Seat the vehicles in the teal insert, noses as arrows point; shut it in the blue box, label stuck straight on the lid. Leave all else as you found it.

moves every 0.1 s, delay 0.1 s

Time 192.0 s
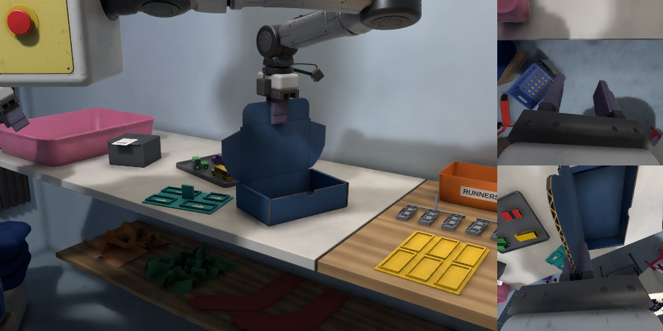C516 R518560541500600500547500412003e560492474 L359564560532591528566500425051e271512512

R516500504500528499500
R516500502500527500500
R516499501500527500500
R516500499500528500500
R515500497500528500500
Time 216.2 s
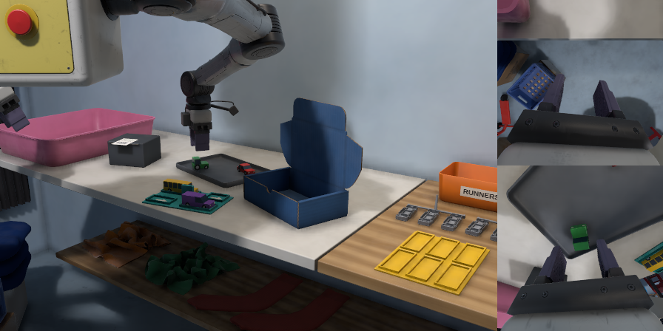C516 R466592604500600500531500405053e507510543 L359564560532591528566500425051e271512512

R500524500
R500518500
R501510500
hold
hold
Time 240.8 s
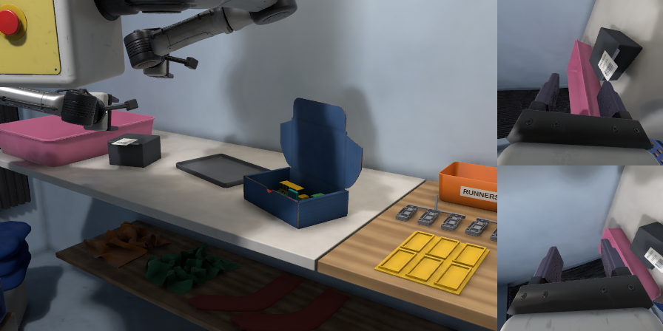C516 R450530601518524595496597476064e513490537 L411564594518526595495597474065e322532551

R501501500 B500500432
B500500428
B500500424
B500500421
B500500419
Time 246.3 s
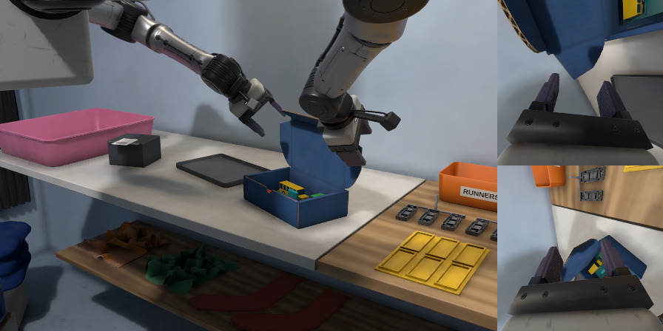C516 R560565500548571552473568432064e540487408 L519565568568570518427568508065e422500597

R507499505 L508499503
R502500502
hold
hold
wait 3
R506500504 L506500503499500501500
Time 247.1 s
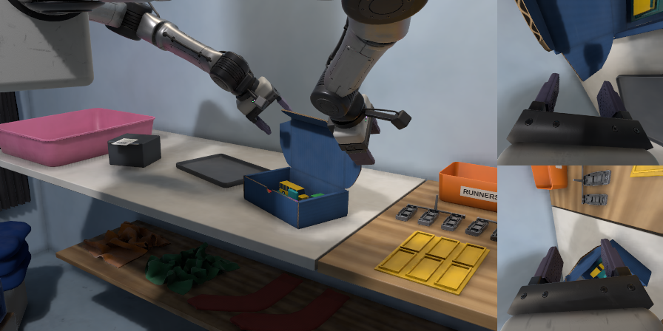C516 R562565502548571552473568432064e540487410 L521565569568571519427568508065e424500596

R512500508499500501500 L514501506499500502500
R518500513498500502500 L521500509499500502500
R518499515498500502500e500497518 L521499509499500502500
R505499511499502501500e499507508 L512499500500498502500e514495494
R490500504500505500500e500510500 L500500489500496501500e507500496
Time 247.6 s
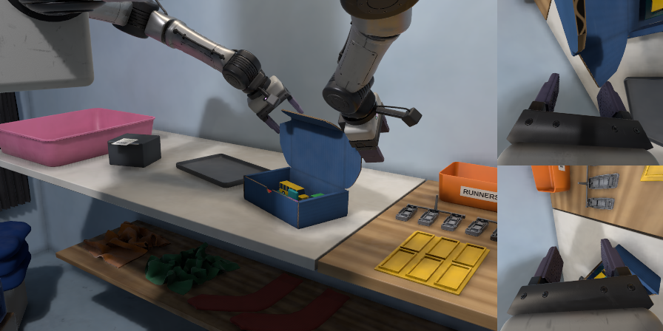C516 R569565507546573550471566430064e540486416 L529565573566573517425566507065e430499594

R482501497500507499500e500509497 L490500485500493499500e499506499
R480502495501509499500e500509497 L485502484500491498500e497509500
R477501498502510499500 L488501480500490498500e502510497
R476501503503510499500 L492501478500490498500e507511494
R478502507502510499500 L495501478500489497500
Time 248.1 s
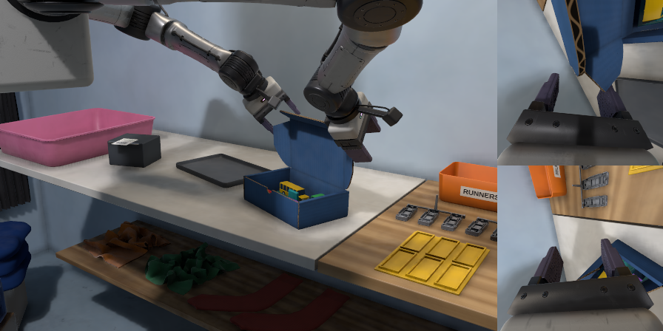C516 R561565505554572543463566435064e540490415 L524565566563573527425566498065e431500593

R479502509502510499500 L498502478500490497500
R481501512503507498500 L501502479501493497500
R483501512503503496500 L503502479502496496500
R484503504506501490500 L496504483505498490500
R483505495509501485500 L488505487509500484500
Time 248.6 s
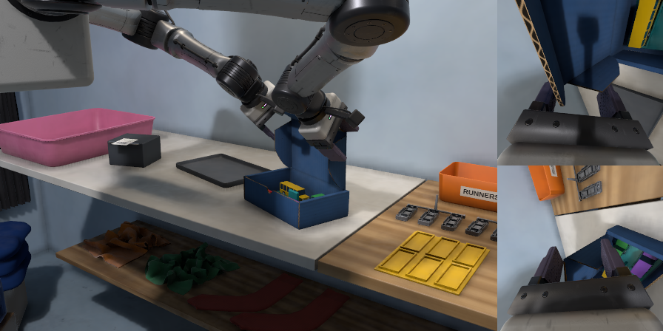C516 R551565510563568538458570443064e539495422 L524565555562569537429570489065e437506589

R481509490511500483500 L482508489511500482500
R481510491512499482500 L482509489511500481500e494523495
R483511491511500481500e493528503 L484510490511500481500
R485512492511500481500e492527506 L486511491511500481500
R485514492511500482500e490529507 L486513491511500482500
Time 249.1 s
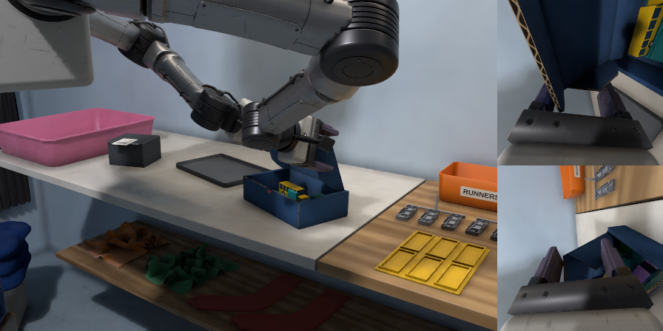C516 R542568506580536548483590459065e536508422 L516569549580537548456589504065e434518586

R486516492510500483500e488534503 L486515492511500483500
R488516493508499486500e486536496 L488516494509500485500
R491516494504499488500e487532492 L490515496508500490500
R497510495495500489500e491520493 L494510499511501499500
R501505496487500489500e496510493 L497505502515501506500
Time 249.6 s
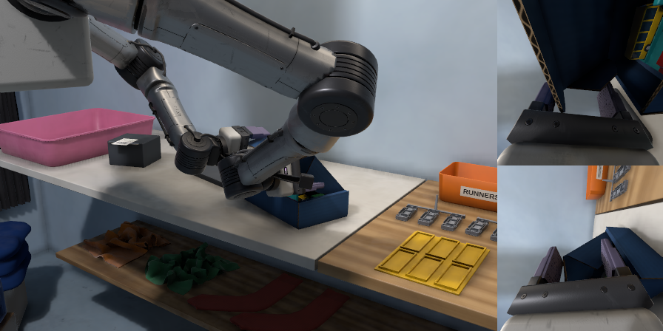C516 R535576502585504552511596475065e530525421 L509576546586504552483596521065e433530580

R503501497486500491500e498506492 L499501504515500508500
R502501497488500493500 L500500503512500507500
L499500501506500505500
R501500498
R504495495499500500500
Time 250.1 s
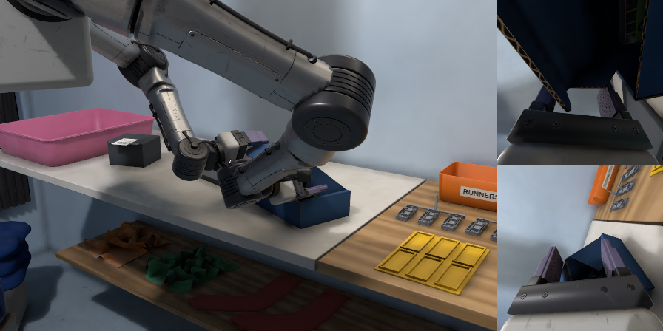C516 R536577500586501552525587457065e529528419 L508577547586502551473587542065e435528580

R506489490499501502485
R506486488499504514500
R504486488497507528500
R499487491496509537500e510478479
R494487494496510542500e510475485
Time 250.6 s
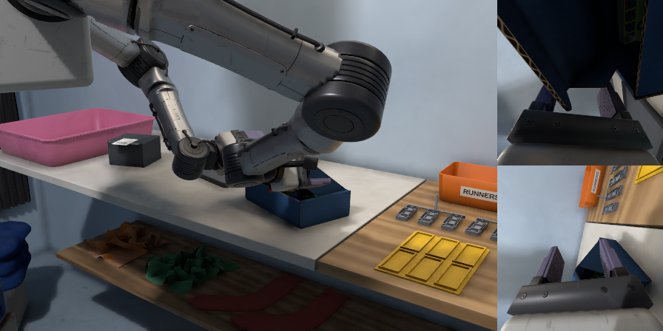C516 R538572495586521546503589454056e532522411 L508577547586502551473587542065e434528580

R491487496496511544500e509475488
R489487498495511543500
R484490509494509539500
R478495523494507533500
R474502537493504524500 L500501501
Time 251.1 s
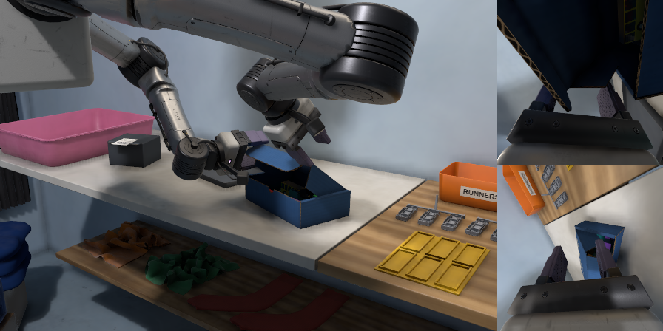C516 R533565495552581527434558453050e536511407 L508577546586502551473587541065e434528580

R472507545492501517500e494504555
R472509547493500513500e490505557
R474508544494500511500e487506552
R480507534495500508500
R487504522496500506500
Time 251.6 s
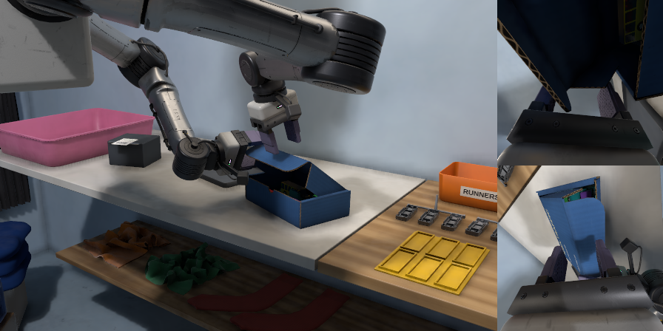C516 R518568517523596514418527450050e532513433 L508577547586502551473587542065e434528580

R494502510
hold
hold
hold
R500500500
hold
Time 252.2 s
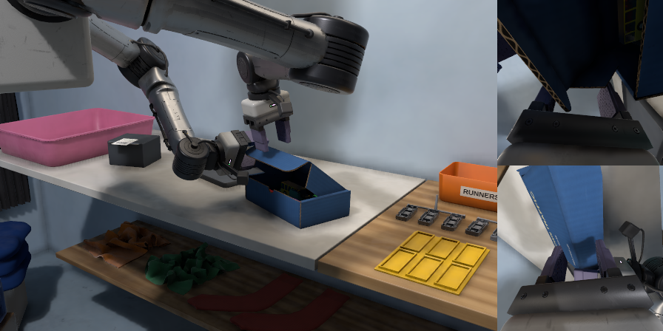C516 R515569523518598511416521449050e530514441 L508577547586502551473587541065e434528580

hold
R501505501
R502511501 L499500501500500500500
R501513500 L497499504496499497500
R501511500 L496498507491500496500
R501508501 L500501509481503498500
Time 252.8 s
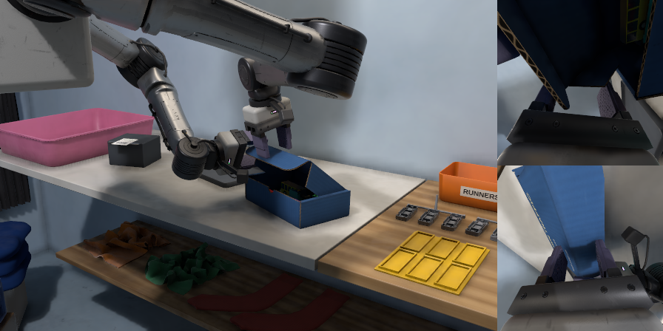C516 R515573523518598511416521449049e529516441 L508577548586502552475589537065e434529581

R501506501 L506505511472507501500e483488517
R500505501501500499500 L511507509469511505500e484481519
R500505500 L513507505471513507500e487480517
R500505500 L509509502480509505500
R501507500500500499500 L504512501491504503500
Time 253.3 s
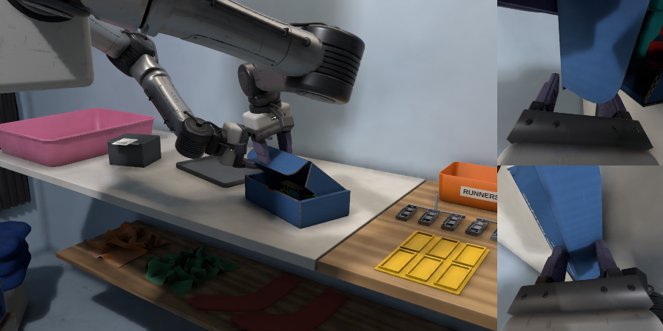C516 R516576524519598512416522450050e528518441 L512580552591528530472596495065e426522589

R502511501501500498500 L501513499
R504514502501500498500 L500511499
R506515503502500498500 L499510499
R507516503502500497500
R506516503503500494500
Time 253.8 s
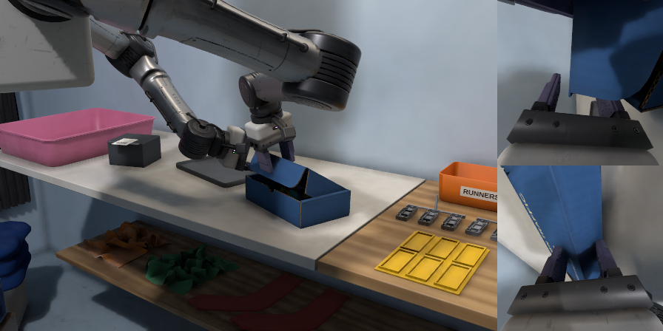C516 R518582525522597514417526450050e527520441 L513583552592529527472596491061e425523589

R504513502504500493500 L497509498
R497510497501500499500
R491508493497500506500
R488509491493500511497
R486511491492500513500
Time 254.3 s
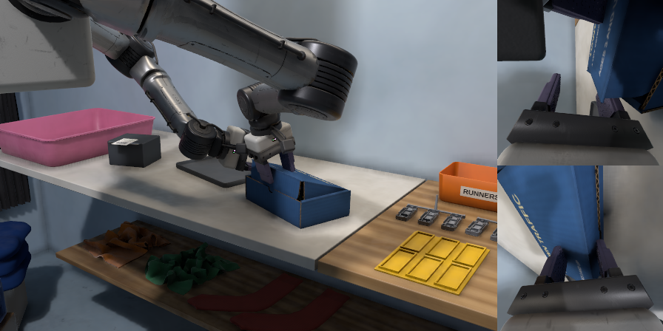C516 R517587525522596514418526450050e526524441 L513583552592529527472596491061e425523589

R488512493494500509500
R492513495
R496512496e498503501
R497511497e498502501
hold
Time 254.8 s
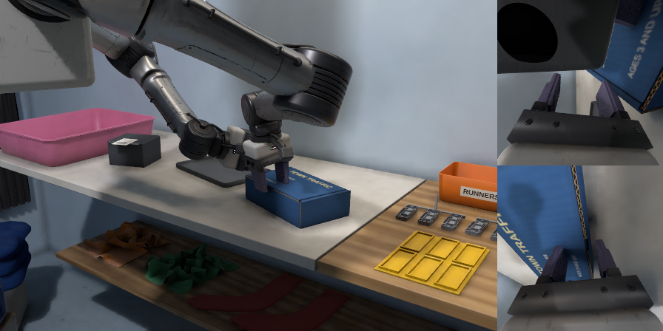C516 R514593523513599508416515448049e524526442 L513583552592529527472596491061e425523589

hold
hold
R499494499 L497497499500500501500
R501483500501499500500 L498484499
R505474500504495498500 L498467499e499479510
R511474498507490495460 L497456501501500501460e497471513
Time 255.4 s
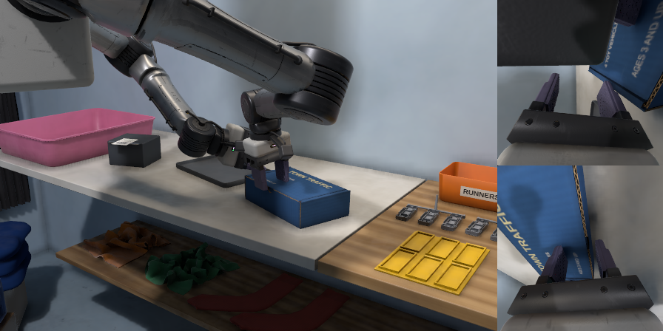C516 R514590523513599509416516448048e525525441 L513580552592530527471595491065e424521590

R518483497511485492460 L484461508501498501460
R520494494514480491460 L466473514500495501460
R520499493515478490500 L451490520500493501500
R521498494516478490460 L445502524500493501467e454495514
R522497494516478490466 L442507526500492501500e451495512
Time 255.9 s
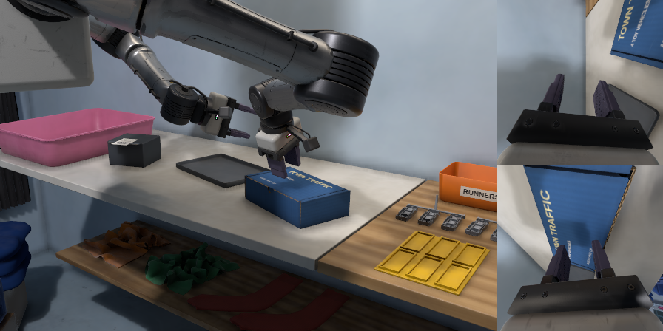C516 R524582520521590538442542430030e532520424 L497564559589532534470595489041e407510599

R522498494516478489500 L442507526500492500500e449495509
R520498493516478489500 L441508526499492500500e446494506
R519498493515479490500 L441508527499492501500e445492503
R516498495512483492500 L442507527500492501500e447489500
R511498497508488495500 L442507526500492501500
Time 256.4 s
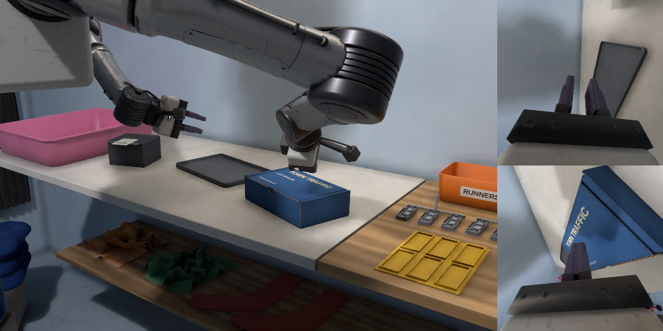C516 R534581517516573567479568430000e534518410 L468567571583534544470594484022e384507602

R505498499505494498500 L441507526500492501500
L441508526500492501500
R500501500500500500500 L441508525499492501500
L442507525499492500500
L443507526500492500500
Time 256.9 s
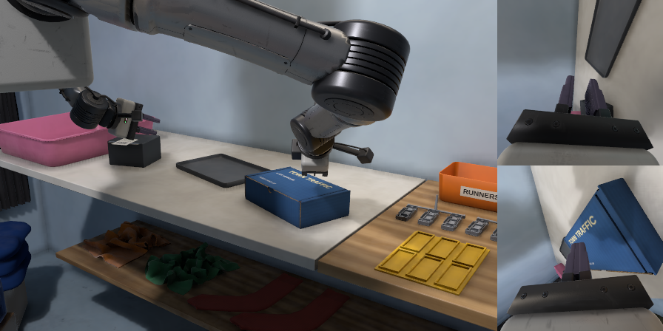C516 R537580516511567574490575434000e534516407 L436571585575536556471593479022e356499598

L443507526500492501500
L445506524500493501500
L451506521499494501500
L464505516499495501500
L478503510
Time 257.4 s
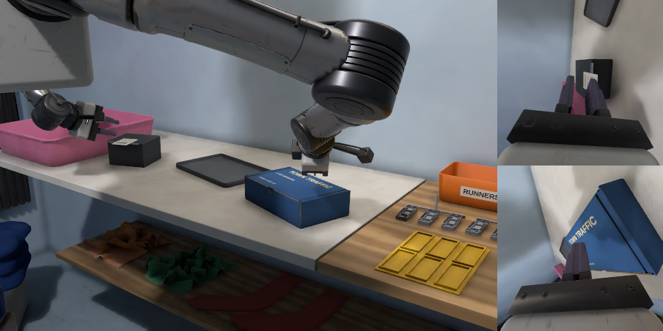C516 R537580517511567574490575434000e535516408 L406574598567537565474593474022e338488591

L490501504500498500500
hold
hold
hold
hold
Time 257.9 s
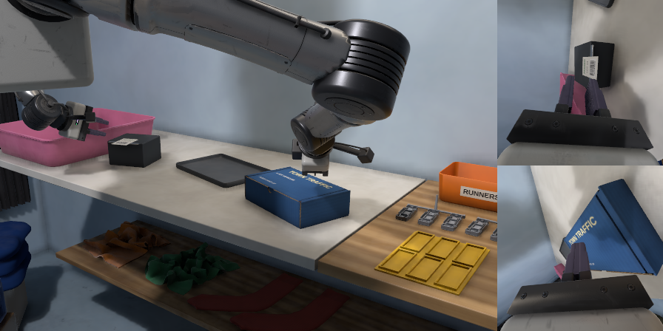C516 R537580517511567574490574434000e535516408 L400575601564537567474593473022e336486589

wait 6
L502507502504500497500
L504516504509500492500
R500500500 L508526506514501486500e539547516
L510530508517501483500
R500500500 L512525509514501486500
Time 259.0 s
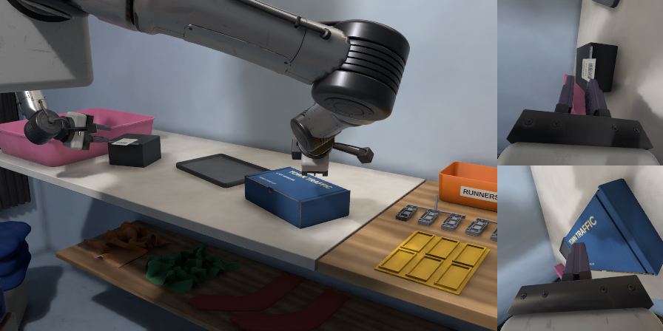C516 R537580517511567574490574434000e534517408 L402582603569517570488598488022e351503595

L515513512508500492500
L513505515504499496500
L511502514502499498478
L507501507
L503501502500500500500
